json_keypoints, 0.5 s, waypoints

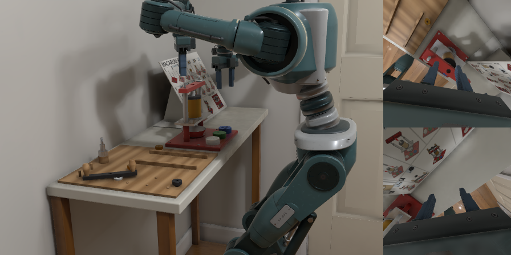R 348 -370 152, 0 0 -100, -48 -88 0, 59. L 403 -43 252, 1 0 -100, 46 -89 1, 40. Base. Camera -170 1353 455, 35 -90 -26, -93 -36 -3
{"right": {"points": [347.9, -370.0, 272.0, 367.3, -335.4, 152.1, 329.4, -404.8, 152.0]}, "left": {"points": [401.2, -42.2, 372.4, 416.2, -69.1, 252.6, 389.1, -16.0, 252.2]}, "base": [0.0, 0.0, 0.000]}

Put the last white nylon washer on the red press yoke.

{"right": {"points": [347.8, -369.8, 271.9, 367.2, -335.2, 151.9, 329.3, -404.6, 151.8]}, "left": {"points": [435.4, 142.6, 313.8, 449.0, 116.1, 193.8, 422.4, 169.4, 193.8]}, "base": [0.0, 0.1, 0.000]}
